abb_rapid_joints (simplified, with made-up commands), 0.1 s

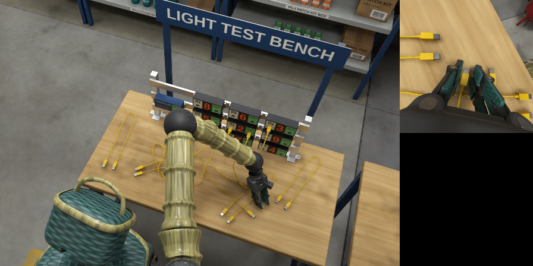R joints 99 -11 -39 97 -144 37 102, 582 -517 857, -41 -30 -86, -61 79 1, 25. Torso joints 822. Base. Camera -191 -264 2591, 54 4 -84, 11 -99 3
MoveAbsJ [98.6,-11.2,-39.4,96.9,-144.4,37.1,101.9], v10, fine, tool0;
g_MoveTo 24.9;
Set_torso [821.8];
Set_base [0.0,0.0,0.0];

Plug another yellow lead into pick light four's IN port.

MoveAbsJ [98.5,-11.2,-39.4,96.7,-144.4,37.2,102.0], v20, fine, tool0;
